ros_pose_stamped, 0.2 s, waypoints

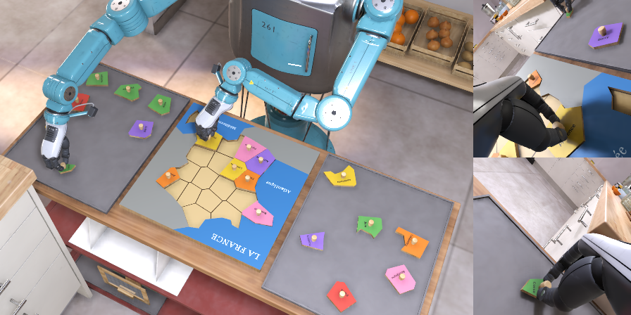R 697 -412 36, 0 0 -100, 100 9 0, 2, tips 15 33 124, 16 57 126, 6 43 71. L 423 -95 41, 0 1 -100, -96 29 0, 1, tips 15 -36 124, 16 -60 125, 6 -45 62. Base. Camera 1258 395 1281, -52 -25 -81, -45 90 1
right_pose: {position: {x: 0.6972, y: -0.4118, z: 0.0355}, orientation: {x: 0.674, y: 0.739, z: -0.001, w: 0.001}}
right_gripper: {position: 0.0017}
right_thumb: {thumb_x: 0.0151, thumb_y: 0.0332, thumb_z: 0.1242}
right_index: {index_x: 0.0159, index_y: 0.0566, index_z: 0.1256}
right_middle: {middle_x: 0.0065, middle_y: 0.0433, middle_z: 0.0713}
left_pose: {position: {x: 0.4232, y: -0.0949, z: 0.0406}, orientation: {x: -0.597, y: 0.802, z: 0.004, w: 0.001}}
left_gripper: {position: 0.0014}
left_thumb: {thumb_x: 0.0153, thumb_y: -0.0357, thumb_z: 0.1245}
left_index: {index_x: 0.0156, index_y: -0.0595, index_z: 0.1252}
left_middle: {middle_x: 0.0062, middle_y: -0.0448, middle_z: 0.0624}
base: {forward: 0.0000, left: 0.0000, turn_left: 0.000}

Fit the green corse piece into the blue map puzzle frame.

right_pose: {position: {x: 0.6972, y: -0.4117, z: 0.0555}, orientation: {x: 0.674, y: 0.739, z: -0.001, w: 0.001}}
right_gripper: {position: 0.0000}
right_thumb: {thumb_x: 0.0161, thumb_y: 0.0412, thumb_z: 0.1222}
right_index: {index_x: 0.0172, index_y: 0.0487, index_z: 0.1229}
right_middle: {middle_x: 0.0065, middle_y: 0.0433, middle_z: 0.0689}
left_pose: {position: {x: 0.4232, y: -0.0949, z: 0.0396}, orientation: {x: -0.597, y: 0.802, z: 0.004, w: 0.002}}
left_gripper: {position: 0.0005}
left_thumb: {thumb_x: 0.0161, thumb_y: -0.0425, thumb_z: 0.1222}
left_index: {index_x: 0.0166, index_y: -0.0528, index_z: 0.1232}
left_middle: {middle_x: 0.0061, middle_y: -0.0448, middle_z: 0.0623}
